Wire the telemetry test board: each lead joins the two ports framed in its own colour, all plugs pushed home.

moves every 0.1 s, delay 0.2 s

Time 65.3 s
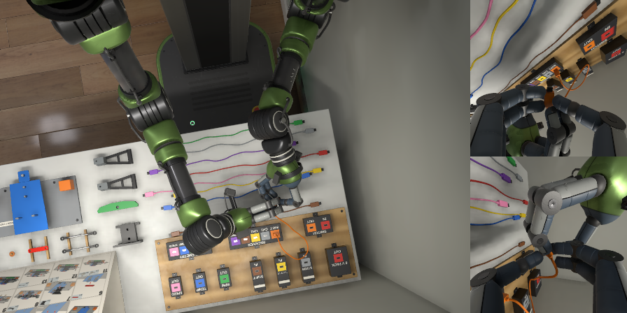C586 R523816247591525534524403508014t500484629i512514630m488515631e442797308 L522817248487572432580467450009t500514628i512488630m488488630e542801374

Rt500505500i500496501m500495500 Lt500497499i500503500
Rt500505500i500495500m500495500 Lt500496498i500503499
Rt500499500i500495500m500495500 Lt500497499
Rt500501499i500499499m500500499 Li500502499m500502499
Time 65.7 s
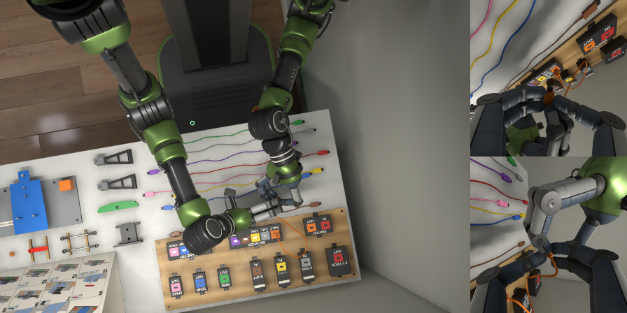C586 R523816247591525534524403508003t500489630i512510631m488509631e442797308 L522817248487572432580467450009t500514628i512488630m488488630e542801375

Rt500511492i500492495m500494495
Rt500520484i500486490m500487490 Lt500496498m500503499
Rt500518486i500486491m500488492 Lt500497498m500502499
Rt500512492i500488493m500495498 Lt500496498
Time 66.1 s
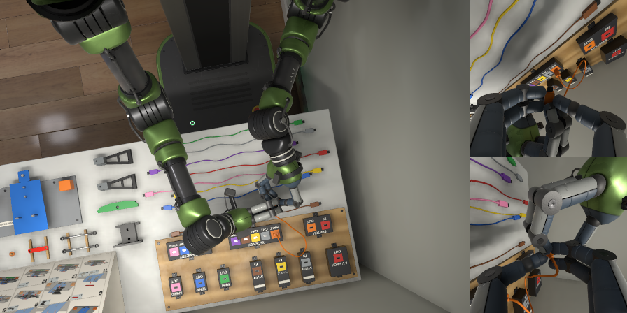C586 R523816247591525534524403508000t500492628i512509630m488505628e442797308 L522817248487572432580467450009t500514629i512488630m488488630e542801375

Ri500485492m500496499 Lm500503499
Rt500513491i500483489m500495497 Lt500495498i500503499
Rt500516489i500481488m500493495
Rt500519485i500479485m500490493 Lt500498499i500501500m500502500
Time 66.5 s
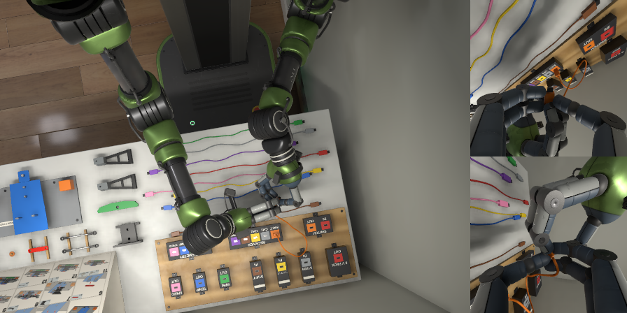C586 R523816247591525534524403508000t500494627i512510631m488500626e442797308 L522817248487572432580467450009t500514629i512488630m488488630e542801375

Rt500521483i500477483m500489492 L499501501500501499500t500501500i500500501m500500499
Rt500520483m500489492 L500502501500504498500t500502500i500498500m500498500
Rt500521483i500475482m500489492 L502503501500510495500t500503500i500497500m500497500
Rt500519485i500476483m500490493 L503503501500515492500
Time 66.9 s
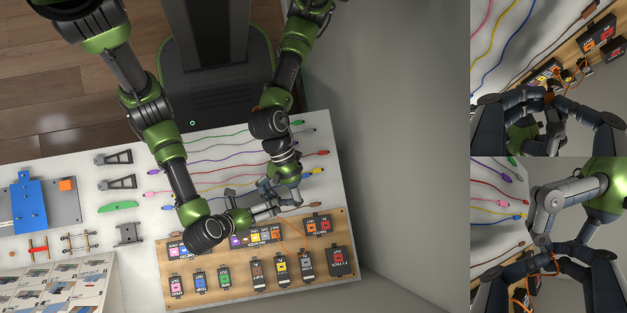C586 R523816247591525534524403508000t500494627i512511631m488498626e442797308 L522817248487572432580467449010t500515629i512488631m488488630e542801375

Rt500517488i500478485m500493495 L504502501500519490500i500498500m500498500
Rt500513492i500480487m500496497 L504502501500520490500i500498500m500498500
Rt500510495i500483489m500498499 L504502501500520490500i500498500m500498500
Rt500508496i500485490m500500499 L504502501499519490500
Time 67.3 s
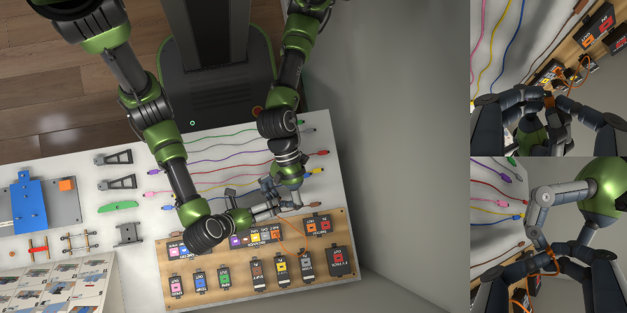C586 R524816247591525534524403508000t500494627i512511631m488498626e442797308 L523818248482574435566461436015t500518629i512485630m488485630e542801377

Rm500499499 L504501501499518491500
L503500501499514493500i500499500
Lt500500501m500499500
Ri500484489m500497498
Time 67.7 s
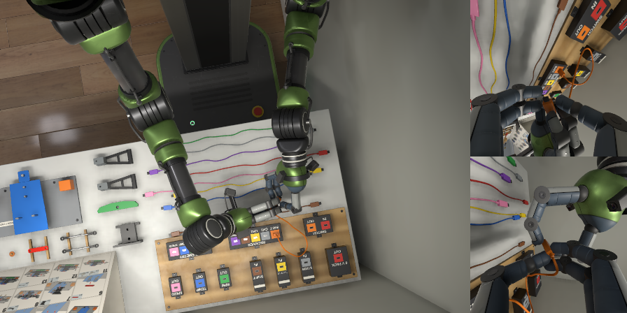C586 R524816247591525534524403508000t500494628i512511632m488500627e442797308 L524819248477577440546454424017t500518629i512484630m488484630e540800380

L500500501
Lt500495500i500505500m500505500
Lm500505500
Lt500495500i500505500
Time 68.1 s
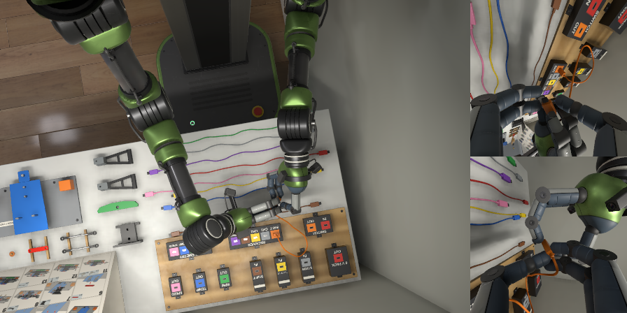C586 R524816247591525534524403508000t500494628i512511632m488500627e442797308 L524819248476577441541453422018t500518630i512483631m488483630e539800380

Lt500496500i500505500m500505500
Lt500495497i500503498m500503498
Lt500491493i500506496m500507496
Rt500508497i500483488 Lt500490492i500506496m500508495
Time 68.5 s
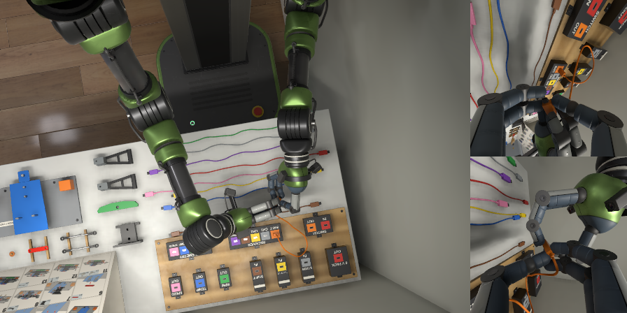C586 R524816247591525534524403508000t500494628i512511632m488500627e442797308 L524819249476577441541453422007t500512630i512489631m488487631e539800380

Lt500492495i500505498m500508496
Rt500510494i500481486m500495496 Lt500495498i500501500m500506497
Rt500513492i500479484m500493495 Lt500494498i500501500m500507497
Lt500493497m500508497
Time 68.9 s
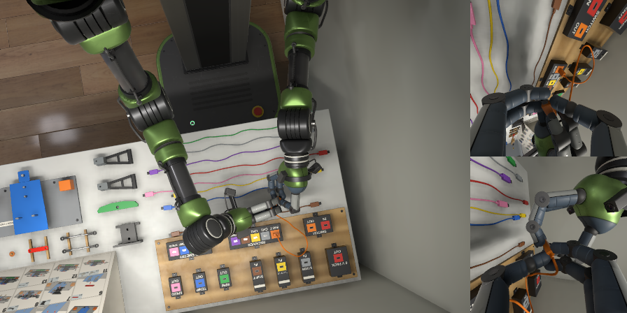C586 R524816247591525534524403508000t500494628i512511632m488500627e442797308 L524820248476577441541453422002t500510627i512494627m488488630e539800380

Rt500509495i500482486m500496497
Rt500507497i500483487m500497498 Lt500494497
Lt500495498i500501500
Rt500506498i500486491m500498499 Lt500496498m500507497
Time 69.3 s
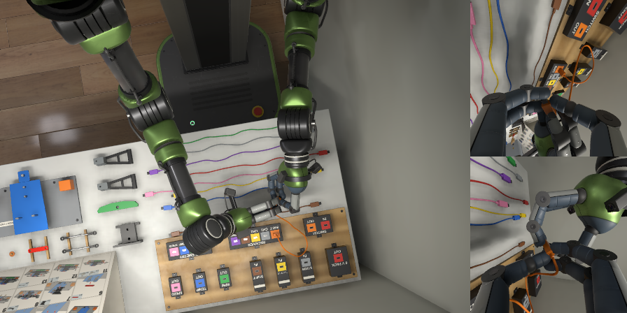C586 R524816247591525534524403508000t500494628i512511632m488500627e442797308 L524819248476577441541453422002t500510628i512494628m488488630e539800380

Rt500502499i500495497m500499499 Li500500501
Rt500499499i500501500m500501499 Lt500497498m500505498
Rt500498499i500502500m500502499 Lt500497499i500499500
Rt500497500i500504500m500503500 Lt500498499
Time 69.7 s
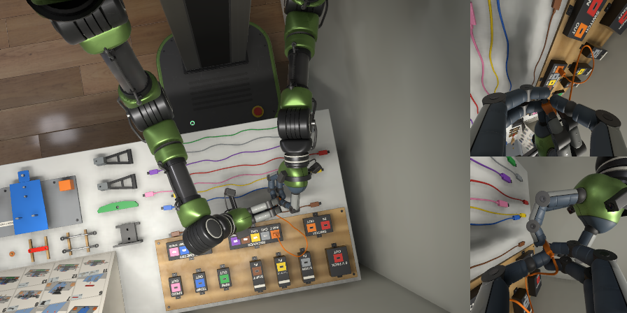C586 R524816247591525534524403508000t500494629i512511632m488500628e442797308 L524820248476577441541453422003t500510629i512493629m488488631e539800380

Rt500496500i500504500m500505500
Rt500493501i500506499m500511502 Lt500498499
Ri500503499m500510502
Ri500499499m500508503
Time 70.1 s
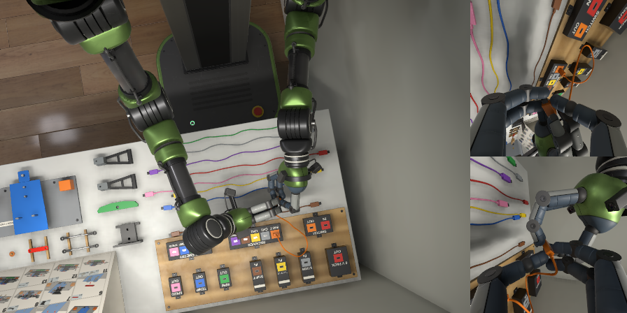C586 R524816247591525534524403508002t500490628i512515632m488504627e442797308 L524819249476577441541453422004t500511629i512493629m488488631e539800380

Rt500498501m500505502
hold
hold
hold
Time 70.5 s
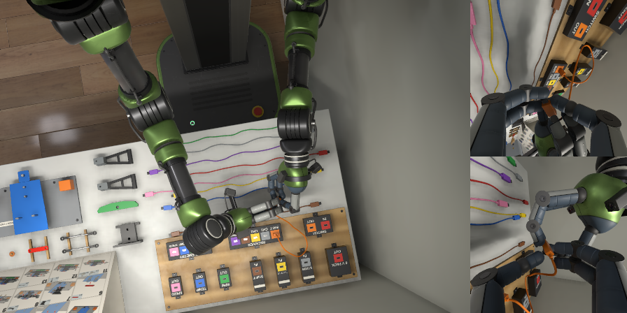C586 R524816247591525534524403508012t500485629i512515631m488514630e442797308 L524819249476577441541453422004t500511629i512492629m488488631e539800380

hold
R499500502503503497500
R498501502506507494500
R497501503508510492500
R497501503508511492500
R498500502506508495500
